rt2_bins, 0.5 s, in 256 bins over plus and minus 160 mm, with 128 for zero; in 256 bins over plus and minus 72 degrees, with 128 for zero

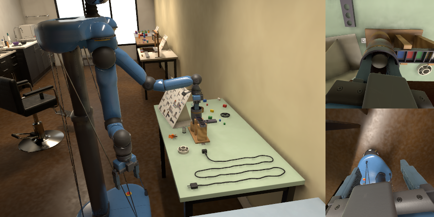R 135 -520 138, 0 0 -100, -82 -58 0, 94. L 628 98 168, 0 0 -100, -17 -99 0, 37. Base. Camera 202 -1451 886, 11 91 -40, 99 -14 -5

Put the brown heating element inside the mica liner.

0 128 128 128 128 128 128 0 128 128 128 128 128 128 115 128 128 128
